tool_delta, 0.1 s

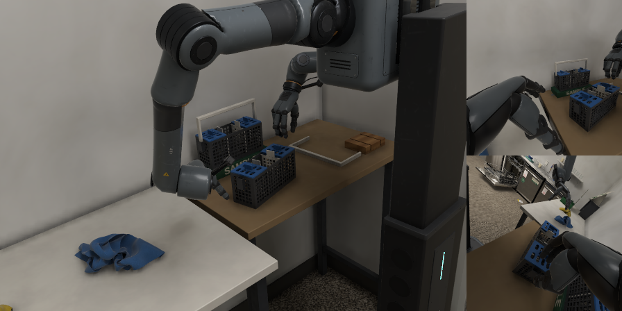R 133 580 1399, 0 100 -5, -66 -3 -75, 38, tips 17 20 123, 26 74 124, 6 74 124, -13 40 64. L -114 563 1046, 32 76 56, 58 31 -76, 96, tips 17 13 122, 29 -106 123, 6 -107 125, -18 -107 121. Camera 741, -4 42 91, 100 10 0

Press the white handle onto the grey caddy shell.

R502442516500499507506t500497500i501503500m500502500r500500503 L501500500500500500500t500500500i500500500m500500500
